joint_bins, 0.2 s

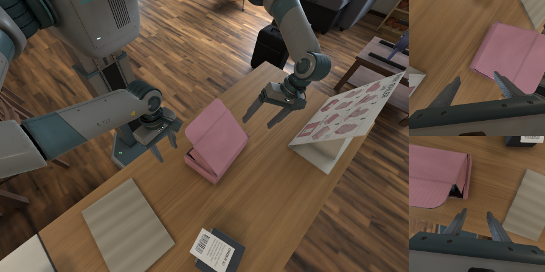R joints 92 40 -110 126 74 -74 89, 500 -172 136, 10 0 -99, -1 -100 0, 60. L joints 91 21 -107 62 118 -79 -17, 697 125 163, -24 -22 -94, -74 -58 33, 100. Torso joints 778. Base. Camera 785 -344 740, -31 43 -85, 79 61 2

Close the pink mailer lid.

128 128 128 128 128 128 128 120 126 110 128 118 133 126 133 199 128 128 128 128
